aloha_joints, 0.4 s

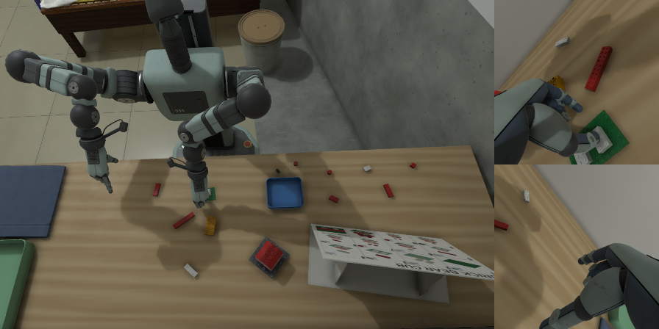R joints 161 46 63 126 75 -17 -13, 415 -201 195, 0 0 -100, 100 0 0, 61, tips 13 -11 103, 13 89 104, 5 37 62, -9 33 55. L joints 133 10 62 122 64 6 28, 440 33 25, -4 -8 -100, -99 -14 5, 21, tips 13 -16 104, 13 -62 105, 5 -37 62, -8 -34 55. Torso joints 536. Base. Camera 786 239 1037, -42 -3 -91, 2 100 -4
[2.320, 0.166, 1.089, 2.136, 1.122, 0.104, 0.496, 0.26, 0.013, -0.016, 0.104, 0.013, -0.062, 0.105, 0.005, -0.037, 0.062, -0.008, -0.034, 0.055, 2.805, 0.797, 1.096, 2.195, 1.307, -0.301, -0.230, 0.75, 0.013, -0.011, 0.103, 0.013, 0.089, 0.104, 0.005, 0.037, 0.062, -0.009, 0.033, 0.055, 0.536, 0.000, 0.000, 0.000]

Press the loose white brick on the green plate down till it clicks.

[2.311, 0.081, 1.047, 2.213, 1.166, 0.268, 0.654, 0.26, 0.013, -0.016, 0.104, 0.013, -0.062, 0.105, 0.005, -0.037, 0.063, -0.008, -0.034, 0.055, 2.797, 0.791, 1.092, 2.181, 1.304, -0.299, -0.238, 0.75, 0.013, -0.010, 0.103, 0.014, 0.089, 0.104, 0.005, 0.037, 0.062, -0.009, 0.033, 0.055, 0.535, 0.000, 0.000, 0.000]
